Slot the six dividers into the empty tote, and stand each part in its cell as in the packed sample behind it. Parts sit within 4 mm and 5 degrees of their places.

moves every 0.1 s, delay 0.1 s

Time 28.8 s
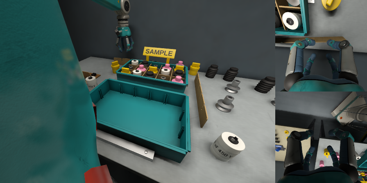C536 R614520194501600501446500584056t500465623i535500623m500534623r466500623e597466123 L480544422502600498414501449046t500530623i529500623m500471623r471500623e448475360 E557537

L502501507501494502500
L502500504501496501500
L501499502
hold
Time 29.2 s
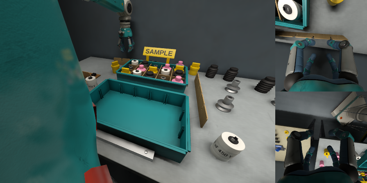C536 R614520194500600500446500584056t500465623i535500623m500534623r466500623e597466123 L481545425500600500418500442046t500530623i529500623m500471623r471500623e453476360 E557537

hold
hold
hold
hold
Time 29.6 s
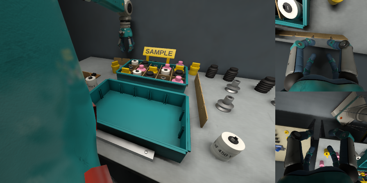C536 R614520194500600500446500584056t500465623i535500623m500534623r466500623e597466123 L481545425500600500418500442046t500530623i529500623m500471623r471500623e453476360 E557537

hold
L493507496500503500500t500495500i495500500m500505500r505500500
L488515494500506500500
L488521495500506500500t500495500i495500500m500505500r505500500
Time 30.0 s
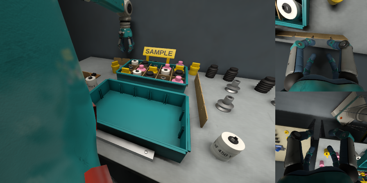C536 R614520194500600501446500584056t500465623i535500623m500534623r466500623e597466123 L480546424500600500417500444044t500528623i529500623m500471623r471500623e452477360 E557537

L493523496t500497499i496500499m500504499r504500499
L498522497500502500500t500491496i487500495m500513495r513500495
L499517499t500497499i496500499m500504499r504500499
L499512500t500493497i490500496m500510496r510500496
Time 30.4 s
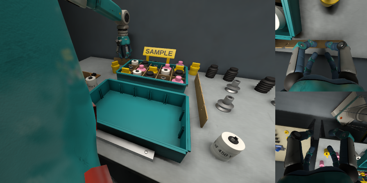C536 R614520194500600501446500584056t500465623i535500623m500534623r466500623e597466123 L477557423500600500414500449025t500520621i519500621m500482621r481500621e451482359 E557537

L499507500t500504502i505500502m500495502r495500502
hold
Li507500503m500493503r493500503
hold
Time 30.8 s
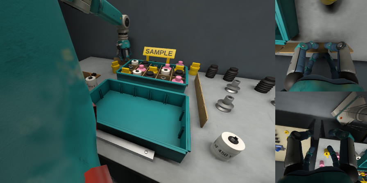C536 R614520194500600501446500584056t500465623i535500623m500534623r466500623e597466123 L477560423500600500414500449029t500522622i521500622m500480622r479500622e452484359 E557537

hold
Lt500496500i496500500m500504500r504500500
hold
Lt500496500i495500500m500505500r505500500
